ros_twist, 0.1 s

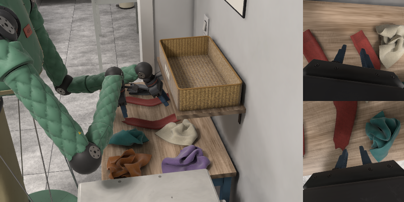R 524 2 875, 17 0 -99, 1 -100 1, 36. L 745 92 863, 52 -10 -85, -22 -97 -2, 43. Base. Camera 495 -1550 1871, 9 85 -52, 99 -12 -3

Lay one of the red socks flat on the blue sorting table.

right_twist: {linear: {x: 0.029, y: 0.095, z: -0.052}, angular: {x: 0.00, y: 0.00, z: 0.00}}
right_gripper: {position: 0.036}
left_twist: {linear: {x: 0.045, y: -0.077, z: -0.047}, angular: {x: -0.05, y: -0.13, z: 0.36}}
left_gripper: {position: 0.038}
cmd_vel: {linear: {x: 0.000, y: 0.000}, angular: {z: 0.00}}
